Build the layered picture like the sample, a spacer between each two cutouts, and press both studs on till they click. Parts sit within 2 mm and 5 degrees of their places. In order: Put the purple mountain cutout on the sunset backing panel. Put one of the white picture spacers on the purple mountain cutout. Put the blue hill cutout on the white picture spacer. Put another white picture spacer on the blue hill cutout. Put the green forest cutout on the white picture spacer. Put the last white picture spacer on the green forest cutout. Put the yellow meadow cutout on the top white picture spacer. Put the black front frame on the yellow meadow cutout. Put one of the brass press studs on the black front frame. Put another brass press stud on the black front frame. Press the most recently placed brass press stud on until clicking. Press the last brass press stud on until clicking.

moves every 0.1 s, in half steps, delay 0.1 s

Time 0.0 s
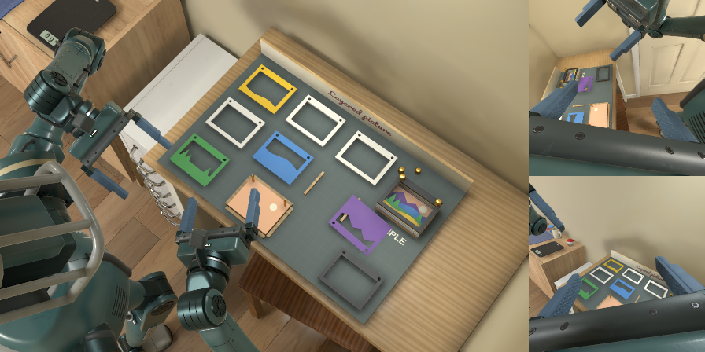C566 R467775360510526596594466499110e491819271 L432775373572553454432539438110e386797452

hold
B505497496
B516491486
B529483475
B537478467
B537477467
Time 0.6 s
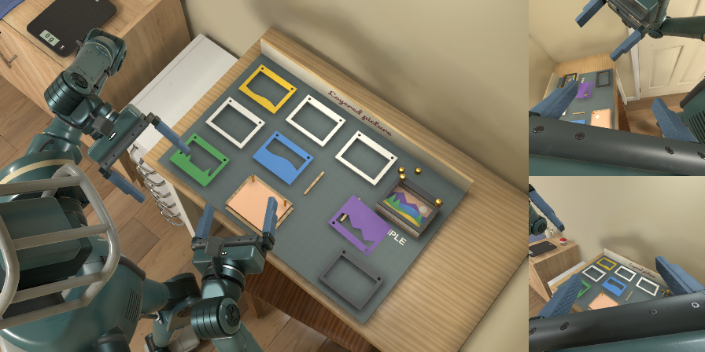C566 R478775355515526595594466495110e496819266 L444775369569553451429539441110e398797452

B529482474
B514491487
hold
hold
hold
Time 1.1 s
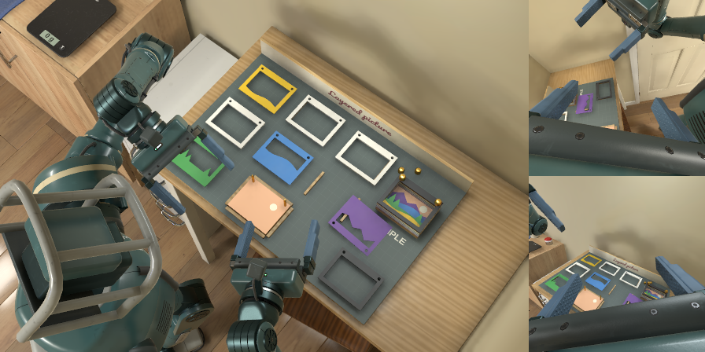C566 R492775348521526594593466489110e505819256 L459775364566553447425539446110e422797448

hold
hold
hold
hold
L503502500
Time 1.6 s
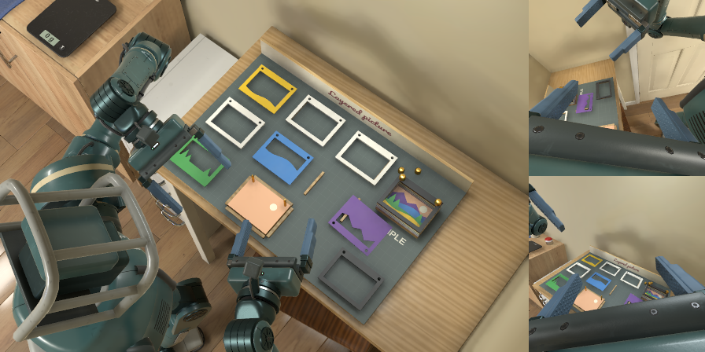C566 R491775348521526594593466489110e505819256 L458775364566553447425539446110e421797448

L511510502501498504500
L522522507500494510500e494504502
L535536512502492516500e485502506
L544552518502490520500e480506507
L551568523503486525500e480508507
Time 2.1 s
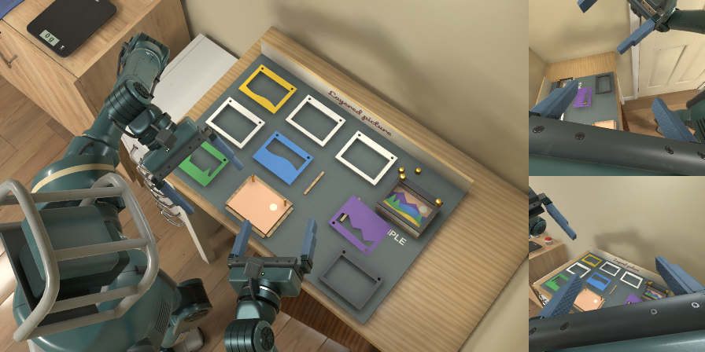C566 R491775348521526594593466489110e505819256 L464781366563559450425533443110e420798449

L554584531502484528500e475508506
L553600536505482531500e473512510
L546614544506482533500e471512508
L536622548508482531500e472510505
L523626550508482531500e467512509
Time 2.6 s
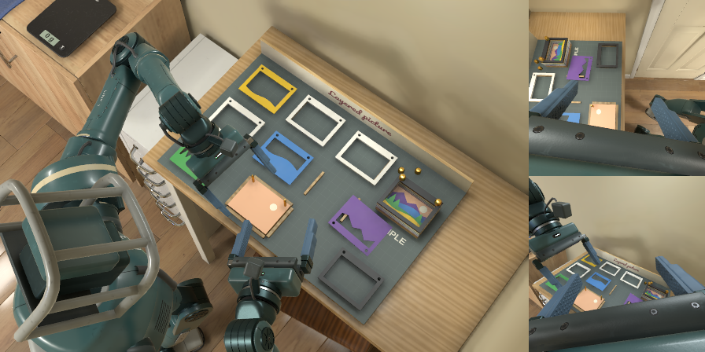C566 R491775348521526594593466489110e505819256 L478806375551577461427514433110e414801451

L510622549508484529500e470512506
L500614549507486527500e473510504
L493600542507488524500e478504503
L488580535507490520500e482500503
L487558524505494514500e487500502
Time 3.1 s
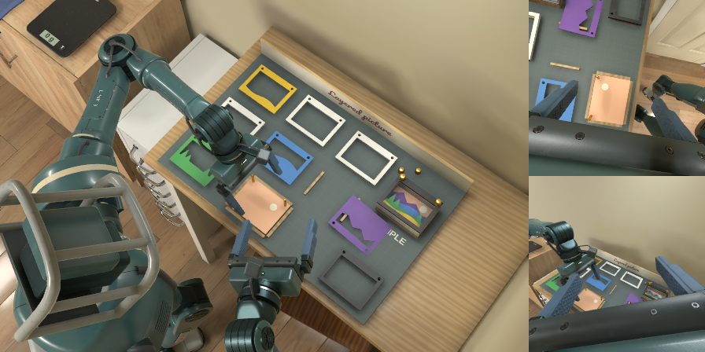C566 R491775348521526594593466489110e505819256 L479834386536589471434502425110e406804452

L492534513503496508500
L496512505
hold
hold
hold
L506500501500494500492
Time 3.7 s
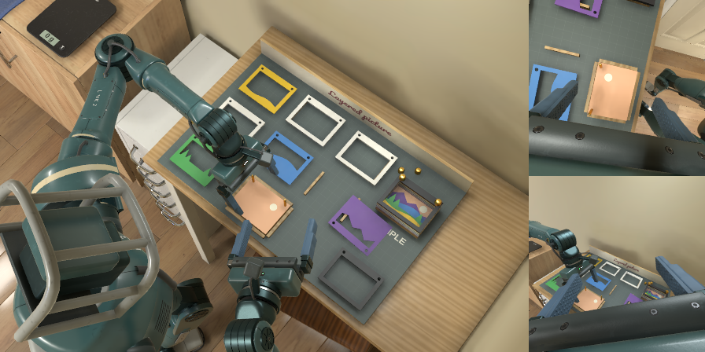C566 R491775348521526594593466489110e505819256 L477843390531592475437500423110e404804452

L510500500501486502500
L516502498500478503500
L520502498500470503500
L523502498500466503500
L523502498500464503500
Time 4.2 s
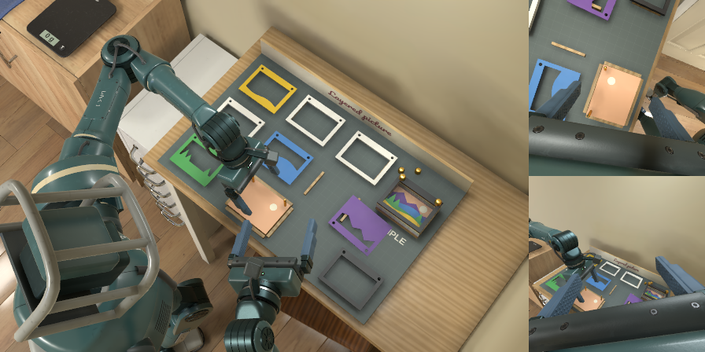C566 R491775348521526594593466489110e505819256 L481843390533592479449499414102e408804452

L524502500501464504500
L523502501501462504500
L523502498500462503500
L523504498500464503500
L522504499501464504500
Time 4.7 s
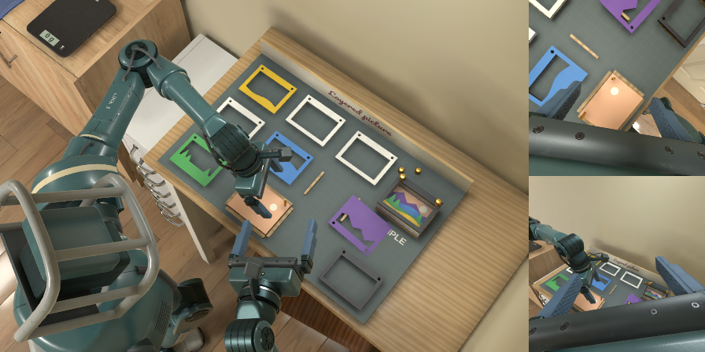C566 R491775348521526594593466489110e505819256 L487844390535593491481497402102e417805449

L522502499501462504500
L523502498500462503500
L523504498500464503500
L522504499501464504500
L522502499501464504500
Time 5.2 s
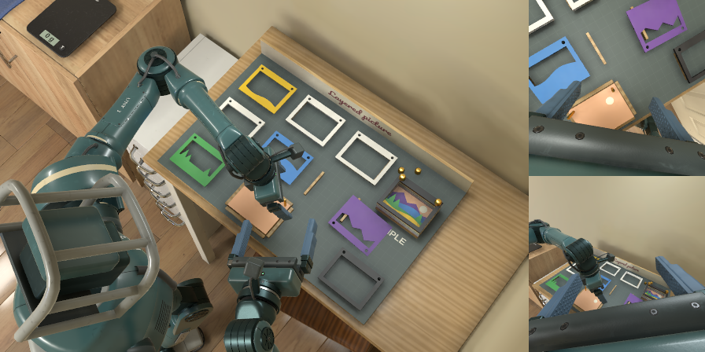C566 R491775348521526594593466489110e505819256 L493845389533594502516497401102e427806445

L522502499501464502500
L522502499500464503500
L520502498501462504500
L520504498501462504500
L520504498500464503500
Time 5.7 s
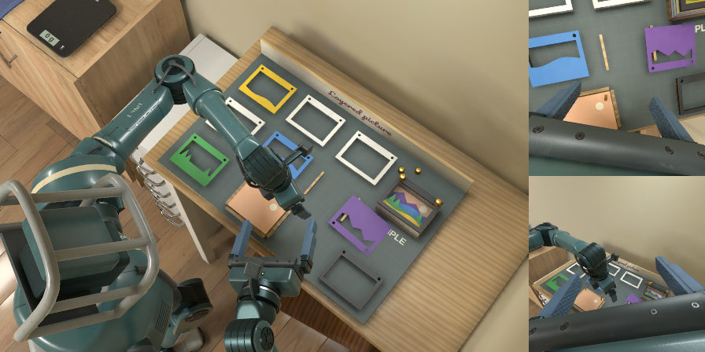C566 R491775348521526594593466489110e505819256 L499845389527596512548498412102e437807439

L520504498500464503500
L520502498500464503500e528492478
L520504498500464503500e528482478
L520504498500464503500e527480479
L520504498498464501500e522484482
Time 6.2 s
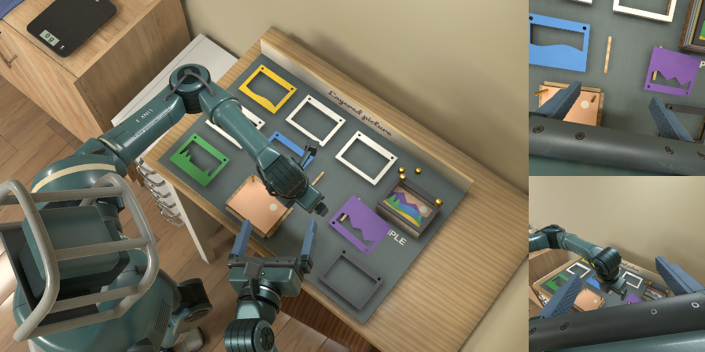C566 R491775348521526594593466489110e505819256 L504846388518596520575499434102e445805433

L521502495497464500500
L521502495496462498500e519492482
L521502495494462499500e519484482
L520502498496464501500e517484483
L521504495497464500500e518494480
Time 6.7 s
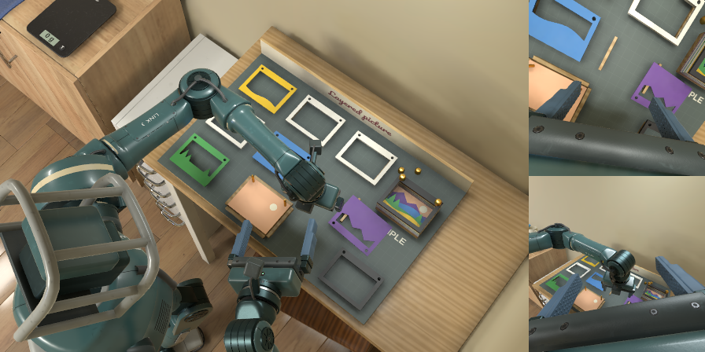C566 R491775348521526594593466489110e505819256 L509847388512597522592498460102e451802428

L521504495497464500500e520506476
L522502497497464500500e517504478
L521504495497464500500
L521504495497464500500
L521504495497464500500
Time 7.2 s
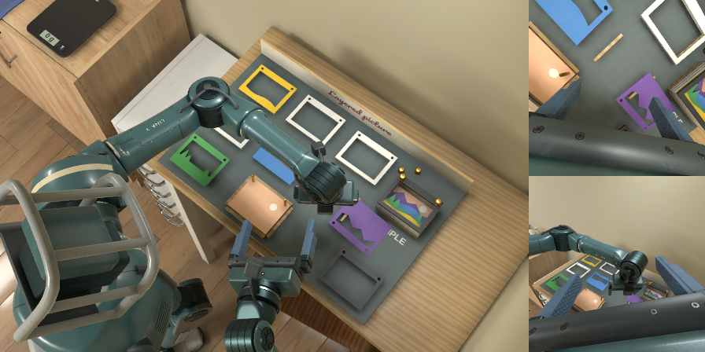C566 R491775348521526594593466489110e505819256 L515848386503598521600497496102e456802422

L521504495497462500500
L521504495497462500500
L521504495494464499500
L521502495496464498500
L521504495497464500500
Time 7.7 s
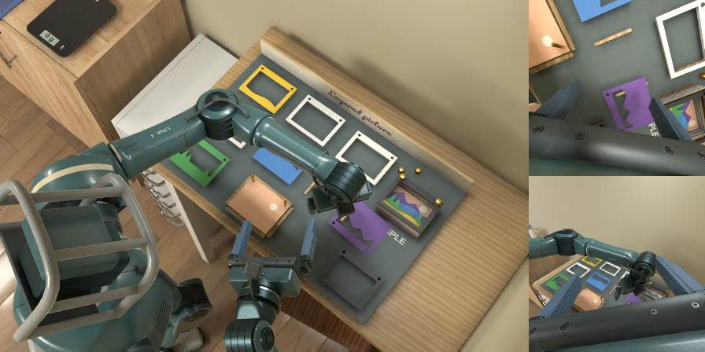C566 R491775348521526594593466489110e505819256 L521849385497598518595498531102e460803416

L523504494497464500500
L523504494497464500500
L521502495497464500500
L518502495497466500500
L518502495497470500500
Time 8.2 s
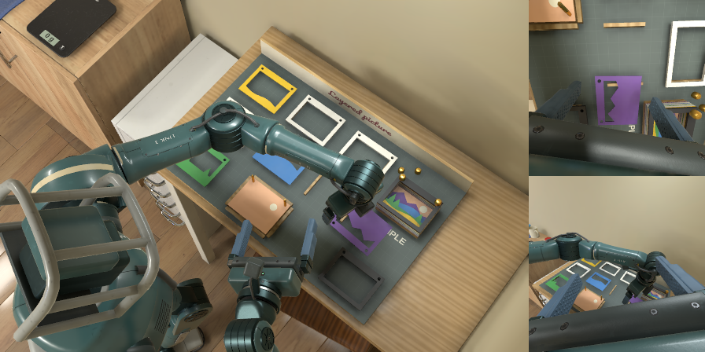C566 R491775348521526594593466489110e505819256 L527850384492599513579499561102e464803409

L515502497497478500500
L509502499499486498500
L504500499
hold
hold
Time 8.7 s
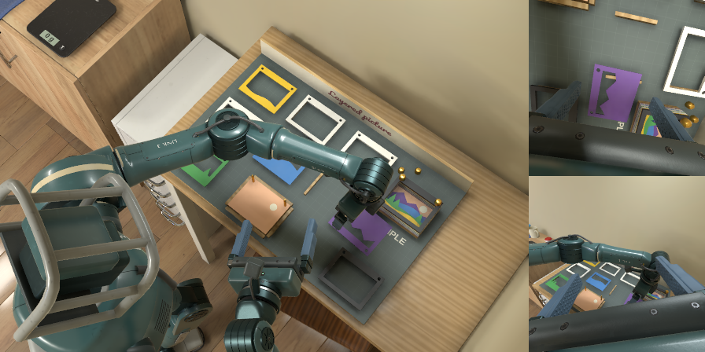C566 R491775348521526594593466489110e505819256 L530850383490599509567500574102e465803405

hold
L500518500
L500536497
L500550497
L502552496500498500500
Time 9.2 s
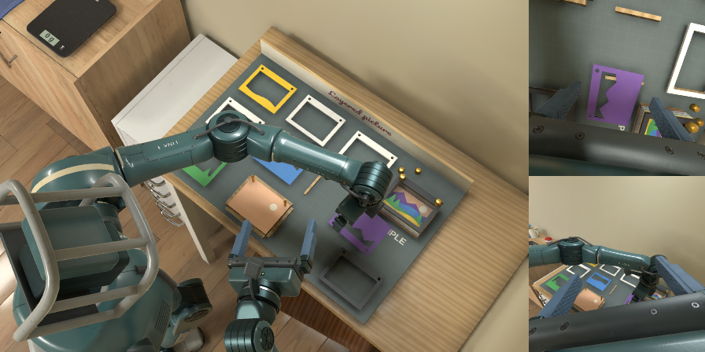C566 R491775348521526594593466489110e505819256 L530854383490599509567499574102e465804405

L500546497
L500536497
L500524500
L500514500
L500508500
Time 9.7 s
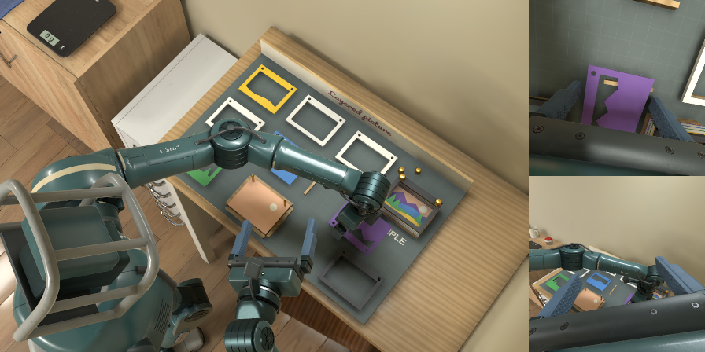C566 R491775348521526594593466489110e505819256 L530865382490599509567499574102e465809403

hold
hold
L500498500500500500483
hold
L500500500
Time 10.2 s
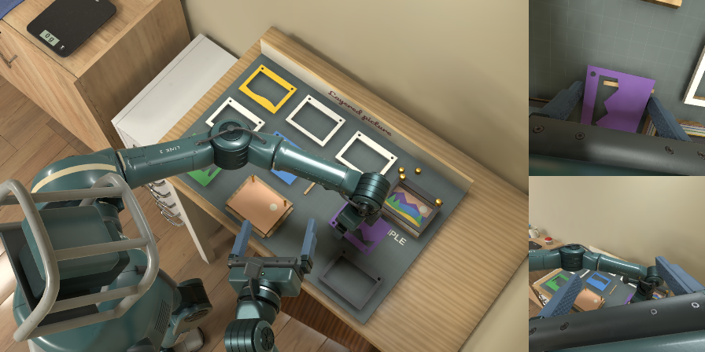C566 R491775348521526594593466489110e505819256 L530865382490599509567499574092e465810403

hold
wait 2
L500480500
L500456500
L501428502
L501416502500502500500
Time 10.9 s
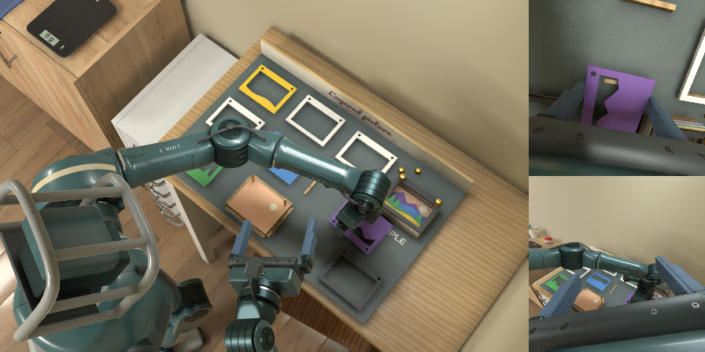C566 R491775348521526594593466489110e505819256 L530861382490599509567499574089e465808404

L496436501500514500500
L488468501498526501500
L482490503498534501500
L482498503498536501500
L482502503500538500500
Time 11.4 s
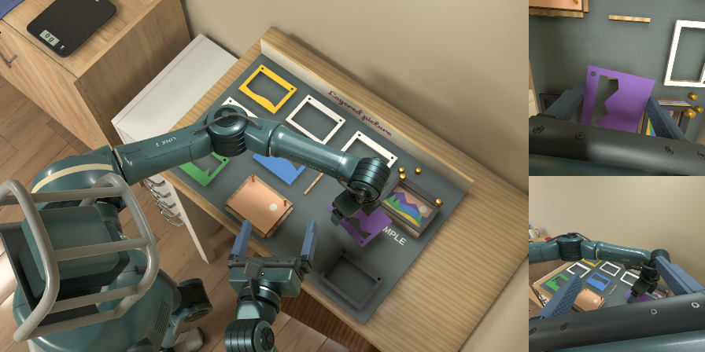C566 R491775348521526594593466489110e505819256 L528848383492599510578500562089e464802407

L482502503498538501500
L482502503498538501500
L482500503497538500500
L482500503497536500500
L481500501498536501500
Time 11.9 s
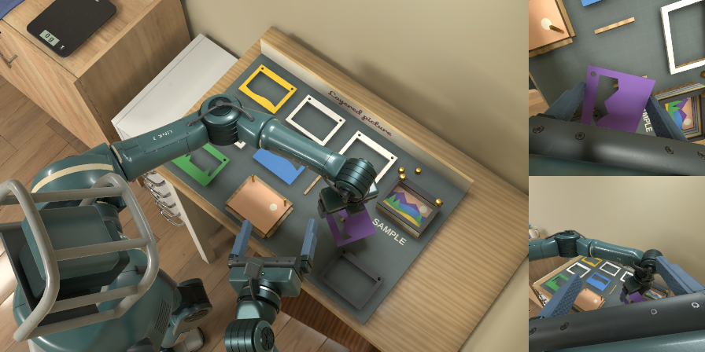C566 R491775348521526594593466489110e505819256 L524848383496599512595500531089e461802414

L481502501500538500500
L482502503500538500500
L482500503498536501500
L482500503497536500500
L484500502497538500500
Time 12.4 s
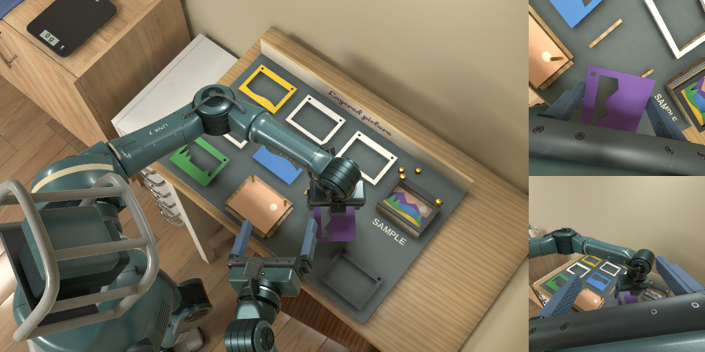C566 R491775348521526594593466489110e505819256 L519848384499599512600501497089e457803420

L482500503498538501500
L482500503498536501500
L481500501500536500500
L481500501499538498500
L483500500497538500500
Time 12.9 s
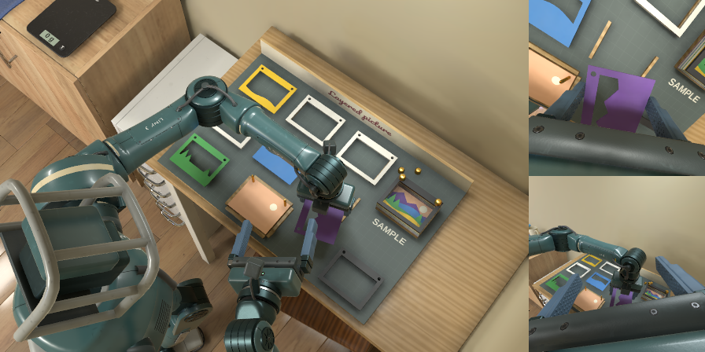C566 R491775348521526594593466489110e505819256 L514848384503599510593501464089e453803425

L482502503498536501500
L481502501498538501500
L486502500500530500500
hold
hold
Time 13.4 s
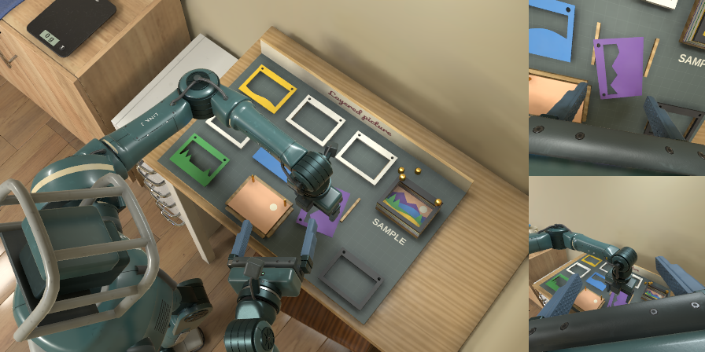C566 R491775348521526594593466489110e505819256 L509849384506600507576500435085e449803429

L502500499504496499513
L503500498509492496500
L505500497516488491500
L505500497520484491500
L504500495525480490500
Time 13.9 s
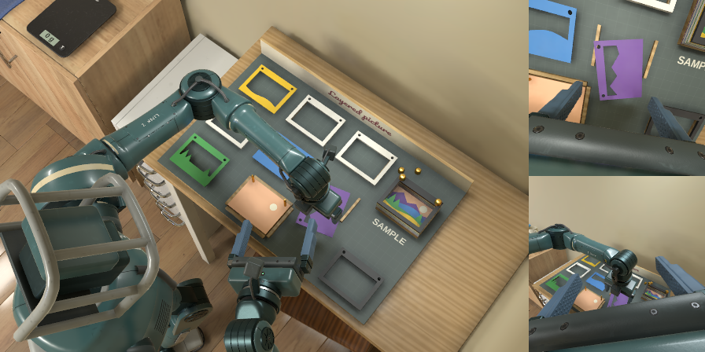C566 R491775348521526594593466489110e505819256 L510849384509599514579502438098e451803428

L504500495526478489500e523480474
L505502497526478489500e525470470
L506506498525480490500e524466471
L502520496519484492500e519476472
L501534494514488495500e517496476
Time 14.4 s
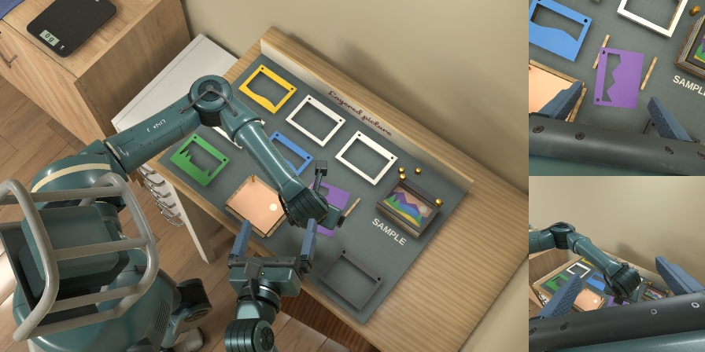C566 R491775348521526594593466489110e505819256 L511849383513591538589506455098e457797421

L502546496508494497500
L500554497
L500550500
L500538500
L500526500
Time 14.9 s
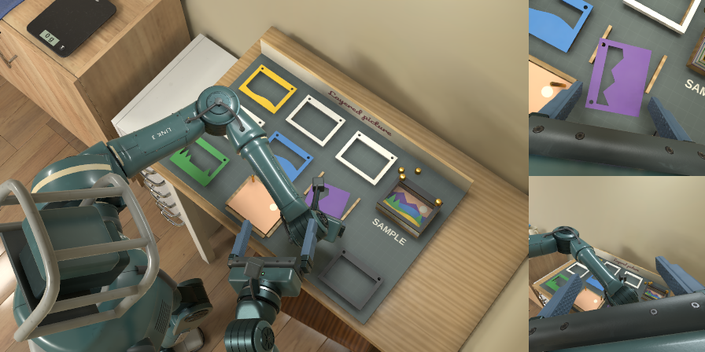C566 R491775348521526594593466489110e505819256 L511861382513588545592506461098e460800417

L500514500
L500506500
hold
hold
L500504500500500500485
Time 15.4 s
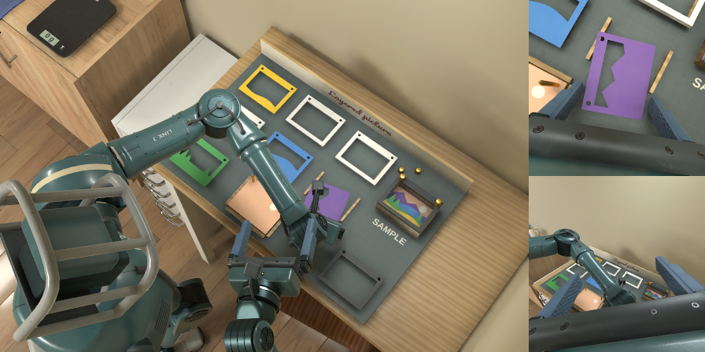C566 R491775348521526594593466489110e505819256 L511864382514588545592506460098e459802416

hold
hold
L498502501500500503500
hold
hold
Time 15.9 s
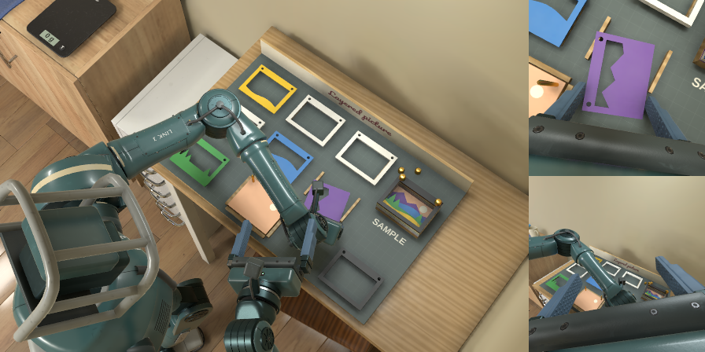C566 R491775348521526594593466489110e505819256 L512865382514588545592505460089e459802417

L498482501
L498458501
L502426499
L500412500500502500500e498444504
L494434502500514500500e491438511
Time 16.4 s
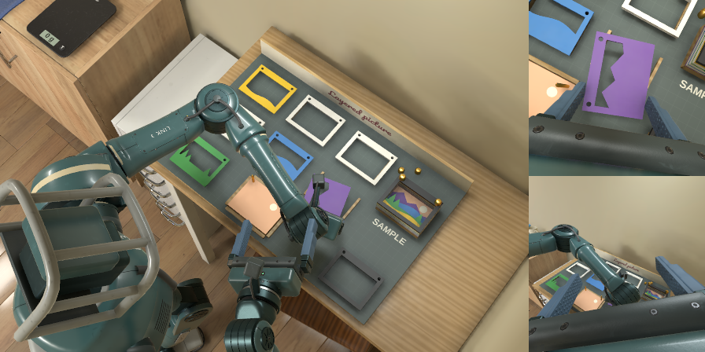C566 R491775348521526594593466489110e505819256 L512854382514588545592506460089e459798417

L485470506500526500500e480460527
L480492509500534500500e472482537
L478496511497538500500
L478500511497538500500
L480500509497538500500
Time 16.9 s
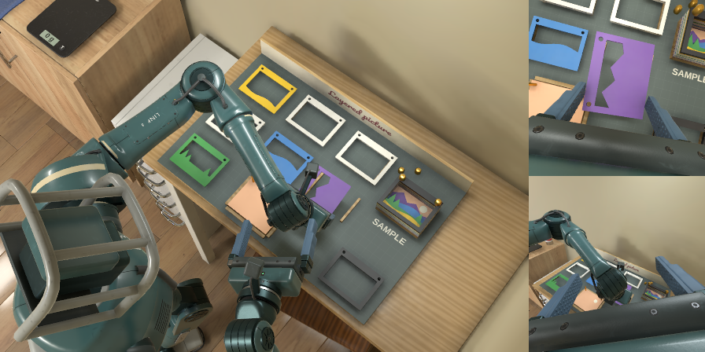C566 R491775348521526594593466489110e505819256 L507847384525589538577505437089e454789424

L479500508499538498500
L477500506499538498500
L476500507497538500500e459510536
L477500509498538501500
L477500509497538500500
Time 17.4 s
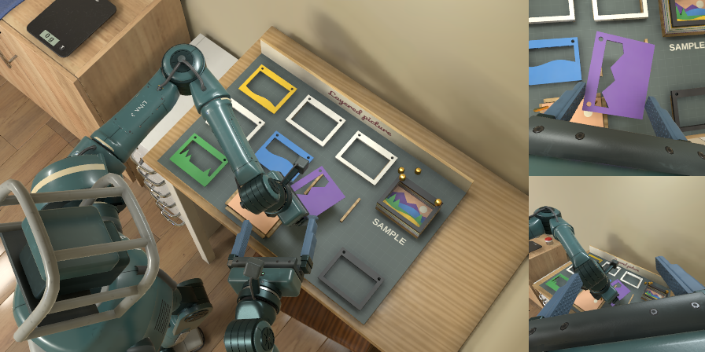C566 R491775348521526594593466489110e505819256 L501847386538589526551504414089e443789435

L477500506499538498500
L476500507499538498500
L476502507498538501500
L476500507498538501500
L475500506498538501500
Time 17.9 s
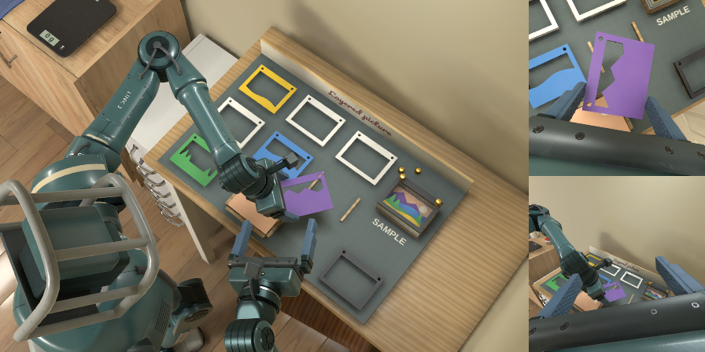C566 R491775348521526594593466489110e505819256 L495847388545589510517502402089e430791444

L475500506498538501500
L473500507498538501500
L473500507498538501500e447498518
L473500507498538501500
L473500507498538501500
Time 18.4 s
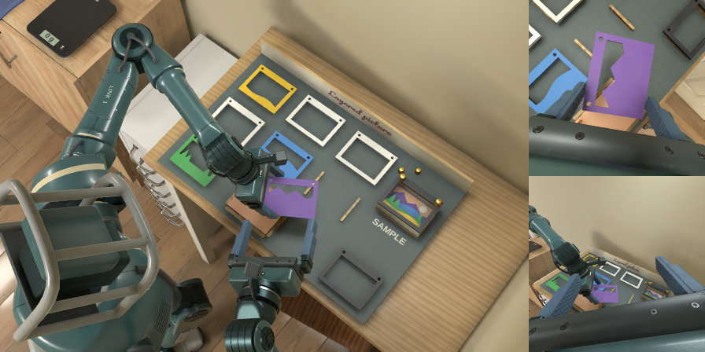C566 R491775348521526594593466489110e505819256 L488847390544589493482501402089e416792450

L473500507498538501500
L474500508498538501500
L475500506498538501500
L476500505497538500500
L479502505500536500500
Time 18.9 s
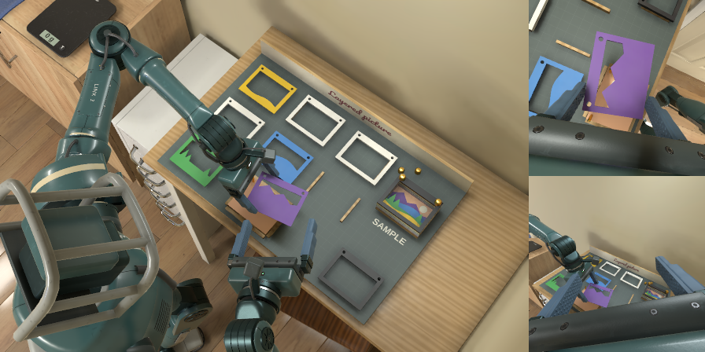C566 R491775348521526594593466489110e505819256 L481847391538589477449500414089e403793453

L476506507500528500500
L469510512500518500500
L468512513500510500500
L470512514
L481510508
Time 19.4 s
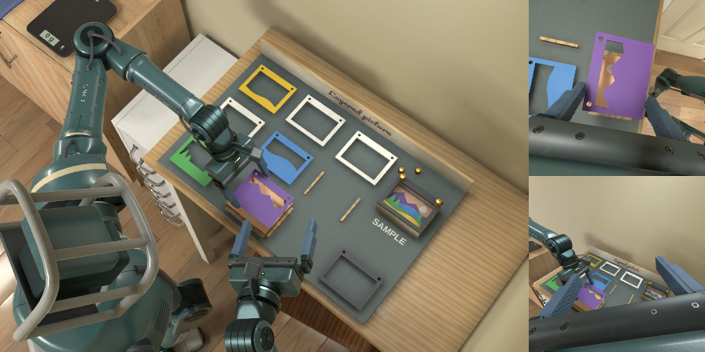C566 R491775348521526594593466489110e505819256 L473849394534589470434500425089e394795453

hold
hold
hold
L500508500
L500516500
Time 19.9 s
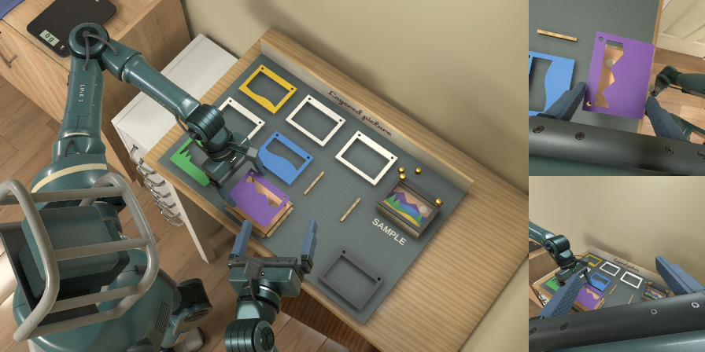C566 R491775348521526594593466489110e505819256 L472850395534589470434500425089e391795453

L500518500
L500520500
L500528500
L500536500
L500536500
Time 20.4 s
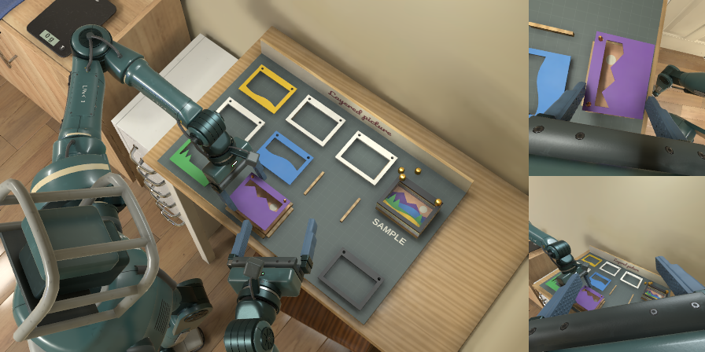C566 R491775348521526594593466489110e505819256 L472857395534589470434500425089e392797453

L500532500
L500518500
hold
hold
L500500500497500500513
hold
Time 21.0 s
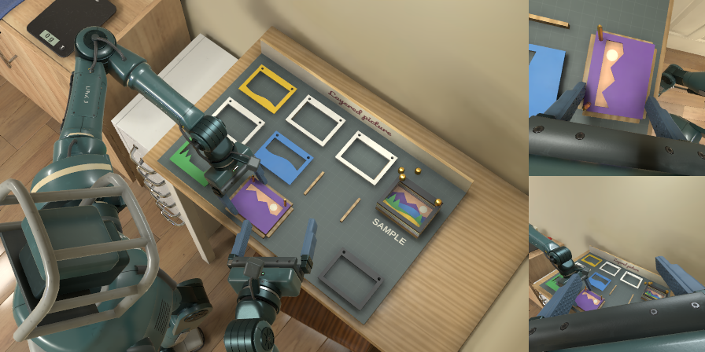C566 R491775348521526594593466489110e505819256 L472862395534589470434500425089e393798453

L498500501500500500500
hold
L500496500
L502482499
L501462502
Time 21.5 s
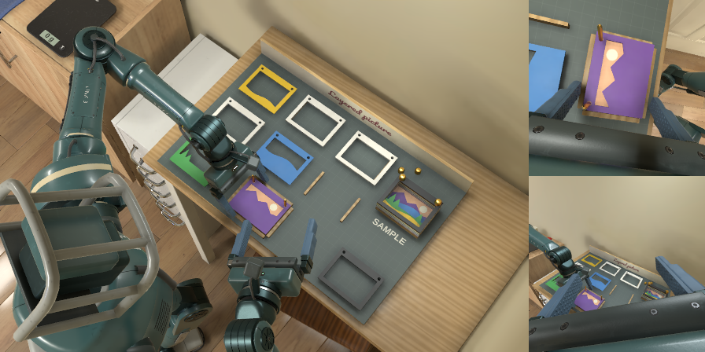C566 R491775348521526594593466489110e505819256 L472862395534589470434499425102e392798453

L499442516
L494432533503500500500
L491446563503498500500
L487470590501498502500
L482490603501498502500
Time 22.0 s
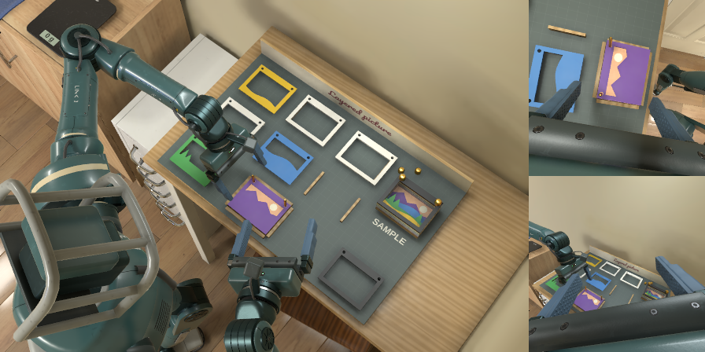C566 R491775348521526594593466489110e505819256 L471848402534590471434500424102e385796453

L481498604502498503500
L482504603
L484508602
L484512595502498503500
L486512581
